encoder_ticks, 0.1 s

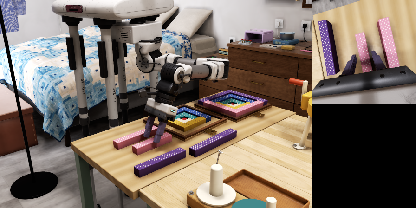R joints -12 89 79 100 84 75 11, 631 -410 899, -7 -43 -90, -99 16 0, 45. Torso joints 551. Camera 1337 -1129 1391, -64 68 -35, 74 68 -4
1914,3064,2952,3183,3001,2901,2177,45,551

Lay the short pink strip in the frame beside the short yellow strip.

1914,3061,2955,3184,3004,2898,2176,45,551
